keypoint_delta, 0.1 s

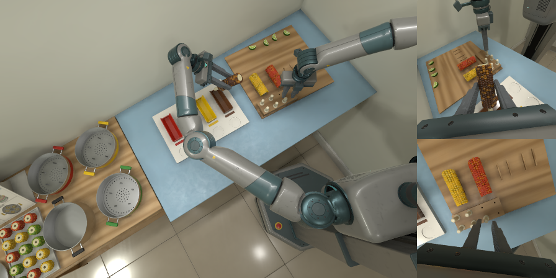R 302 975 463, 0 100 0, 100 0 -5, 30. L 26 904 499, 70 71 -5, -6 -1 -100, 45. Base. Camera 1086, -7 96 26, 100 7 0

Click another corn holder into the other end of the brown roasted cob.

R500504500 L500500500500499511499499487 B500500500
